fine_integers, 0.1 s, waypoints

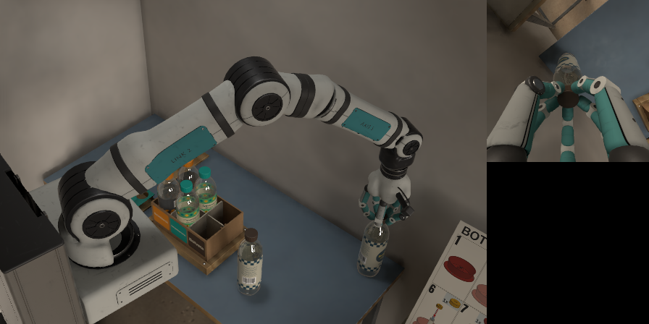R 697 -191 213, 0 0 -100, -18 98 0, 25, tips 0 -21 146, 21 -7 146, 12 17 146, -12 16 146, -19 -6 146. Base. Camera -215 -757 1294, 47 57 -67, 78 -62 2
69693,-19085,21254,-2909,31247,46,2550,0,-2100,14638,2066,-680,14600,1235,1699,14643,-1207,1625,14593,-1933,-598,14570,0,0,0

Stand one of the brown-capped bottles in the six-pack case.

68909,-18465,24254,-2912,31255,-28,1150,0,-1013,14117,665,-215,13876,284,479,13835,-282,436,13807,-562,-175,13794,-33,-9,-1
